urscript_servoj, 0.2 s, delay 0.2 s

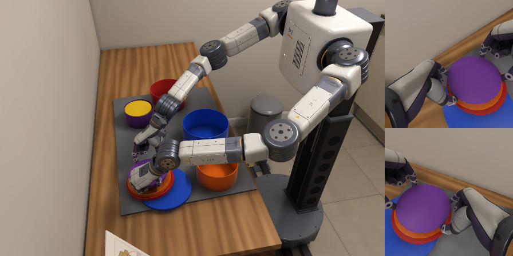R joints 70 -5 -85 39 49 -47 73, 719 97 73, -3 34 -94, 98 -16 -9, 44, tips 12 7 124, 14 87 126, 6 43 74, -10 40 66, -21 39 60. L joints 68 30 -76 49 79 -46 13, 738 224 81, -11 -21 -97, -99 14 8, 43, tips 12 -7 124, 14 -87 125, 6 -44 74, -10 -40 65, -22 -39 59. Torso joints 766. Base. Camera 739 955 935, -17 -75 -64, -97 23 -1
servoj([1.2143, -0.0864, -1.4893, 0.6887, 0.8636, -0.8260, 1.2664]) # right
rq_move(139) # right
set_thumb([0.012, 0.007, 0.124]) # right
set_index([0.014, 0.087, 0.126]) # right
set_middle([0.006, 0.043, 0.074]) # right
set_ring([-0.010, 0.040, 0.066]) # right
set_little([-0.021, 0.039, 0.060]) # right
servoj([1.1858, 0.5187, -1.3188, 0.8634, 1.3840, -0.8051, 0.2260]) # left
rq_move(141) # left
set_thumb([0.012, -0.007, 0.124]) # left
set_index([0.014, -0.087, 0.125]) # left
set_middle([0.006, -0.044, 0.074]) # left
set_ring([-0.010, -0.040, 0.065]) # left
set_little([-0.022, -0.039, 0.059]) # left
set_torso([0.766])
set_base([0.000, 0.000, 0.0000])

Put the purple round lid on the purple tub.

servoj([1.2248, -0.0833, -1.4822, 0.7067, 0.8667, -0.8385, 1.2722]) # right
rq_move(181) # right
set_thumb([0.016, 0.012, 0.124]) # right
set_index([0.015, 0.084, 0.126]) # right
set_middle([0.006, 0.043, 0.071]) # right
set_ring([-0.010, 0.040, 0.063]) # right
set_little([-0.021, 0.039, 0.058]) # right
servoj([1.1952, 0.5232, -1.3162, 0.8832, 1.3838, -0.8195, 0.2362]) # left
rq_move(181) # left
set_thumb([0.015, -0.010, 0.125]) # left
set_index([0.016, -0.082, 0.125]) # left
set_middle([0.006, -0.044, 0.069]) # left
set_ring([-0.010, -0.040, 0.061]) # left
set_little([-0.022, -0.040, 0.056]) # left
set_base([0.000, 0.000, -0.0003])
